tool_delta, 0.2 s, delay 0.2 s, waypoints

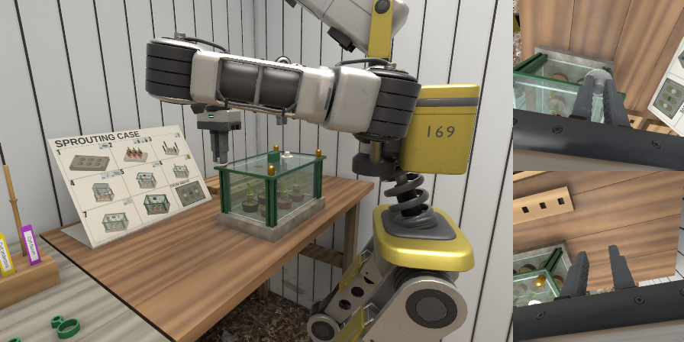R 98 94 1145, 0 100 1, 61 0 79, 27. L -97 148 728, -1 100 0, -79 0 61, 14. Base. Camera 1156, -1 25 97, 100 2 0

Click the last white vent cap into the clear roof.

R500500500 L413456490501500501494 B500500500
